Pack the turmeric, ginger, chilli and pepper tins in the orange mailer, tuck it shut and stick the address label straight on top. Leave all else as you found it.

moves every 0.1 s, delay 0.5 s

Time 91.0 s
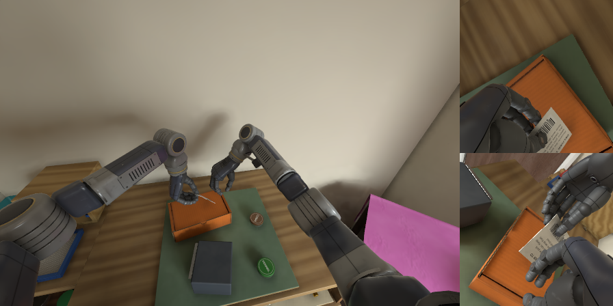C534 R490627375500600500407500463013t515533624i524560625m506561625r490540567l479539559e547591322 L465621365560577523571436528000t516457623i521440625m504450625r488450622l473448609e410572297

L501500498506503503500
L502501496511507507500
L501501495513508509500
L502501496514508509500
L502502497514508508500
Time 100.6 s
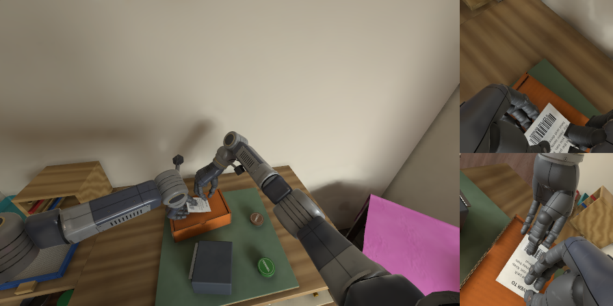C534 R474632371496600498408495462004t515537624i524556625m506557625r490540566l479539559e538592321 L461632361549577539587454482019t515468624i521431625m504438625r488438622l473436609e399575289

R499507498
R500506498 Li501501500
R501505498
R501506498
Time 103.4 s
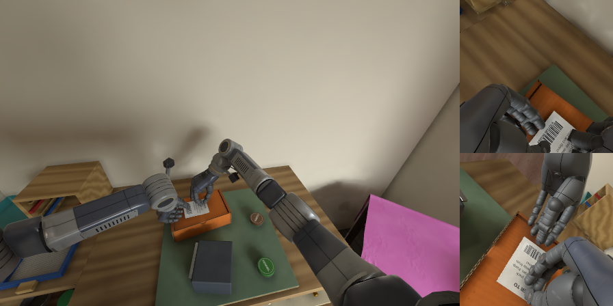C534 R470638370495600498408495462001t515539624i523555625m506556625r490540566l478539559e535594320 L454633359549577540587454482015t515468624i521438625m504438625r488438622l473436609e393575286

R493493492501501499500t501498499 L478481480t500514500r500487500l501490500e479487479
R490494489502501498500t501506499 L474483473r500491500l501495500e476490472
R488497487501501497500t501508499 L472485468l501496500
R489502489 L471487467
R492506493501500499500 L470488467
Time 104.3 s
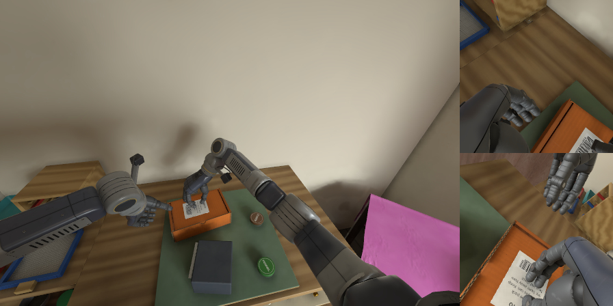C534 R465635366499600499407499463014t515531624i523560625m506561625r490540566l478539559e536594320 L438620345549577540587454482059t515490624i521416625m504416625r488415622l473413610e380568270

Rt501501500 L501499501
hold
Rt501497500i501505500m500506500
Rt501486500i501515500m500516500
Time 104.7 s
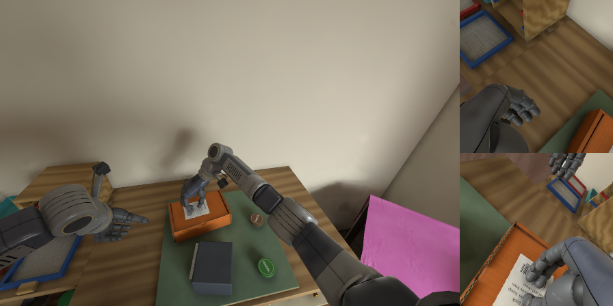C534 R463638365500600500407500463013t514532624i523560625m506560625r490540566l478539559e535595319 L426616331549577540587454482060t515491624i521416625m504416625r488415622l473413610e372566252

Rt501475500i501526499m500526500
Rt501470499i501529498m499529499
Rt501474498i499523497m499524498
Rt500482497i499504500m499516498
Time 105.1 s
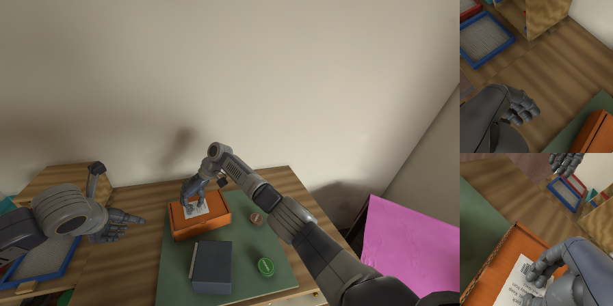C534 R463638365500600500407500463013t515532624i523560625m506560625r490540566l478539559e534596319 L426616331549577540587454482060t515491624i521416625m504416625r488415622l473413610e371566249

Rt500494500i499496502m500506500
Rt499510502i500491502m501494502r500500499l500500499
R502501499t500518502i500490501m501488502r500500497l501500497
Rt500519500i500491500m501487501
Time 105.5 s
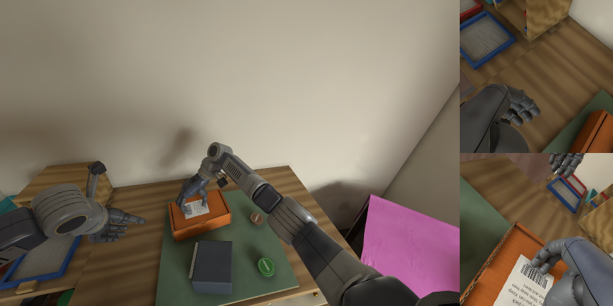C534 R463638365500600500407500463064t516509624i525589624m506587624r490540566l478539559e535596319 L426616331549577540587454482060t515491624i521416625m504416625r488415622l473413610e371566250

Rt500516500r500500497l501501497
Rt500512500r500500497l501500498
Rt500507500i500497500m500494500l500500498
Rt500504500i500499501m500496501r500500497l500500498
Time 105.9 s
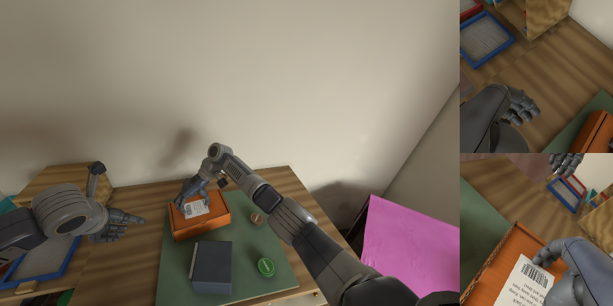C534 R463639365499600500407499463078t515500623i524590625m506596623r490540566l478539559e535596319 L426616331549577540587454482060t515491624i521416625m504416625r488415622l473413610e371566249

Rt500501500i500501501m500498501l500501498
R502502499t500498500i500502500m500500501r500501499l500501499
R503492499t500497500i500503500m500501501r499502500l500500501
R505481499t500496500m500502500r499501502
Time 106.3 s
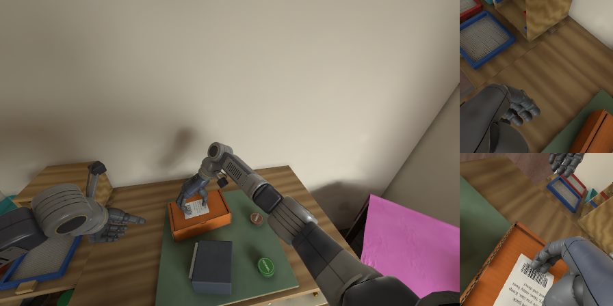C534 R463638365500600500407500463053t515514624i524581625m507584624r490540561l479540555e535596319 L426616331549577540587454482060t515491624i521416625m504416625r488415622l473413610e371566250

R511475499t500495500i500502500m500502500r500498504l501498504
R519476500i500502500
R531481500r500499503
R541485501r500500502l500500502
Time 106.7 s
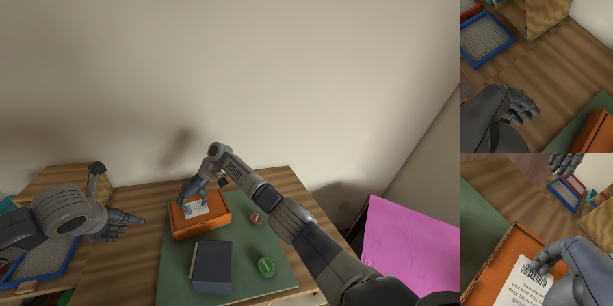C534 R464638365500600500407500463052t515515624i524581626m507582625r490540559l479540553e535596319 L426616331549577540587454482060t515491624i521416625m504416625r488415622l473413610e371566250

R546488501
R546489501r500501501e529501499
R546489501r500501501l500501501
R547488501r500501501
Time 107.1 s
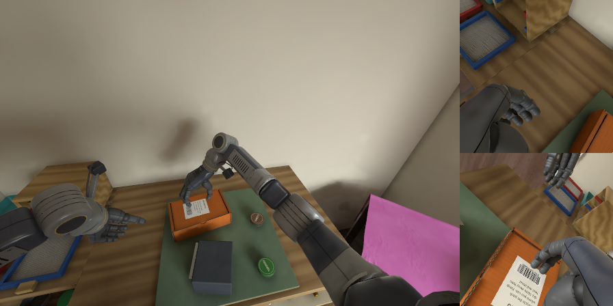C534 R470628365500600500407500463059t515510624i524584626m507584625r490539563l479538557e539594320 L426616331549577540587454482060t515491624i521416625m504416625r488415622l473413610e371566249

R547488500l500500501
R546488501
R546488501
R543489501e524491497
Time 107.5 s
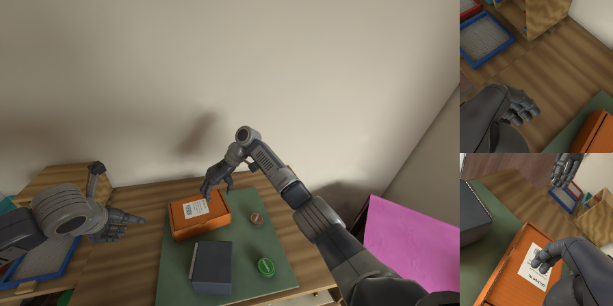C534 R489623366500600500407500464059t515509624i524584626m507584625r490540565l479539559e551596320 L426616331549577539587454482060t515491624i521416625m504416625r488415622l473413610e371566249

R527493500e517491499
hold
hold
hold
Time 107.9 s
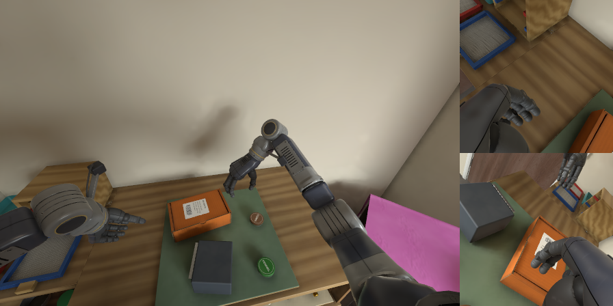C534 R507618367500600500407500464059t515509624i524584626m507584625r490540566l479539560e562597318 L426616331549577540587454482060t515491624i521416625m504416625r488415622l473413610e371566249

hold
hold
hold
hold
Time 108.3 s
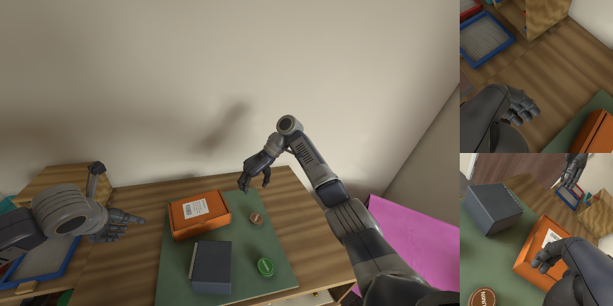C534 R519615368500600500407500463059t515509624i524584626m507584625r490540566l479539560e569594317 L426615331549578540587454482060t515491624i521416625m504416625r488415622l473413610e371566249

hold
hold
hold
hold
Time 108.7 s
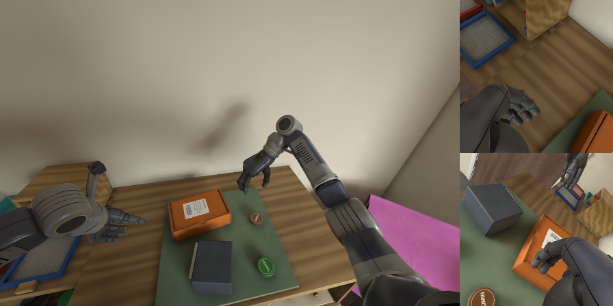C534 R519615368500600500407500463059t515509624i524584626m507584625r490540566l479539560e569594317 L426616331549577540587454482060t515491624i521416625m504416625r488415622l473413610e371566249

hold
hold
hold
hold
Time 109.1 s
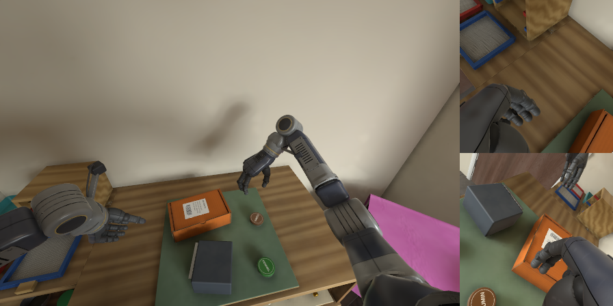C534 R519615368500600500407500463059t515509624i524584626m507584625r490540566l479539560e569594317 L426616331549577539587454482060t515491624i521416625m504416625r488415622l473413610e371566249

hold
hold
hold
hold
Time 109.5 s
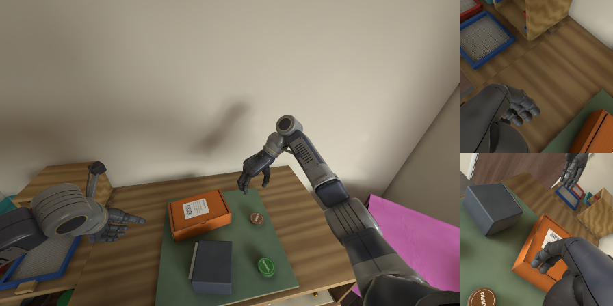C534 R519615368500600500407500463059t515509624i524584626m507584625r490540566l479539560e569594317 L426616331549577539587454482060t515491624i521416625m504416625r488415622l473413610e371566249

done
